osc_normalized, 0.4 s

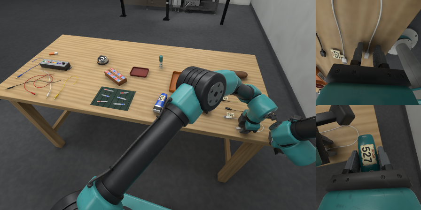R 560 -387 68, 73 -12 -67, 1 -98 18, 47. L 607 -260 15, 11 1 -99, -98 -17 -11, 29. Camera 44 23 718, 63 19 -76, 29 -96 0

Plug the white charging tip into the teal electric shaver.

[0.000, 0.000, 0.000, 0.000, 0.000, 0.000, 0.34, 0.000, 0.000, 0.000, 0.000, 0.000, 0.000, 1.00]
